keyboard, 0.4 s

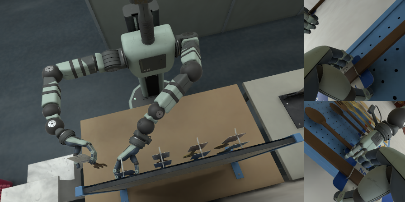R -311 736 76, 26 14 -95, 96 -1 26, 46, tips 12 7 104, 18 68 105, 4 62 105, -11 64 101. L -143 740 25, 17 13 -98, 99 0 17, 44, tips 13 -11 104, 17 -72 105, 3 -65 105, -11 -69 102. Base. Camera 1044, -7 91 41, 100 7 0

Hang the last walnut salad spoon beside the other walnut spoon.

R> x16 middle 0 -1 -1 L> a1 r1 w3 x15 thumb 1 -1 -1 index 1 -1 0 ring 0 1 0
